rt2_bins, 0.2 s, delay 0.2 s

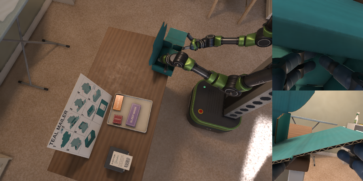R 535 -179 25, 99 -4 15, -8 -96 28, 58, tips 0 -38 145, 12 38 147, -12 37 147. L 610 47 25, 11 -38 -92, 99 8 9, 3, tips 0 10 145, 12 -9 147, -12 -9 147. Base. Camera 602 767 1197, 11 -36 -93, -96 -27 -1

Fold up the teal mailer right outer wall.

0 130 136 137 90 122 139 133 128 128 128 128 128 128 128 128 128 128 128 128 128 128 128 239 128 128 128 128 128 128 128 128 128 128 128 128
